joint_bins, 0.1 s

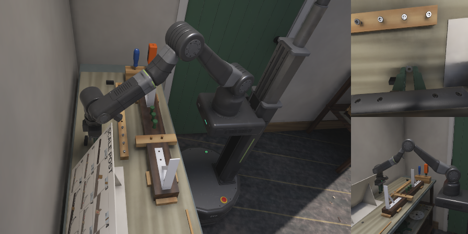R joints -21 63 56 0 61 21, 696 169 65, 0 0 -100, 0 100 0, 15. Torso joints 522. Base. Camera 645 829 871, -27 -67 -69, -96 21 17

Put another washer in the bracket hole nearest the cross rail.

125 119 145 128 120 131 0 128 128 128 128
